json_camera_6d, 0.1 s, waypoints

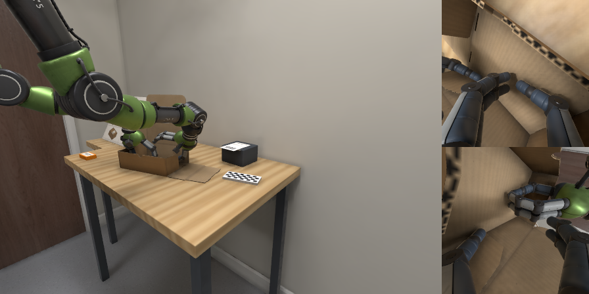R -229 12 902, -77 33 54, -58 -72 -38, 102, tips 0 -60 146, 12 59 147, -12 59 146. L -299 62 901, 50 82 28, -86 50 7, 8, tips 0 10 142, 12 -16 147, -12 -16 147. Base. Camera 325, 0 -96 -28
{"right": {"position": [-0.229, 0.012, 0.902], "rotation": [-0.266, 0.604, -0.751, -0.578, -0.723, -0.378], "gripper": 0.102, "thumb": [0.000, -0.060, 0.146], "index": [0.012, 0.059, 0.147], "middle": [-0.012, 0.059, 0.146]}, "left": {"position": [-0.299, 0.062, 0.901], "rotation": [0.081, 0.278, -0.957, -0.861, 0.504, 0.073], "gripper": 0.008, "thumb": [0.000, 0.010, 0.142], "index": [0.012, -0.016, 0.147], "middle": [-0.012, -0.016, 0.147]}, "base": [0.000, 0.000, 0.000]}

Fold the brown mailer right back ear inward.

{"right": {"position": [-0.229, 0.013, 0.906], "rotation": [-0.256, 0.612, -0.748, -0.587, -0.713, -0.384], "gripper": 0.102, "thumb": [0.000, -0.060, 0.146], "index": [0.012, 0.059, 0.147], "middle": [-0.012, 0.059, 0.146]}, "left": {"position": [-0.304, 0.078, 0.904], "rotation": [0.082, 0.274, -0.958, -0.868, 0.491, 0.066], "gripper": 0.048, "thumb": [0.000, 0.049, 0.149], "index": [0.012, -0.016, 0.147], "middle": [-0.012, -0.016, 0.147]}, "base": [0.000, 0.000, -0.001]}
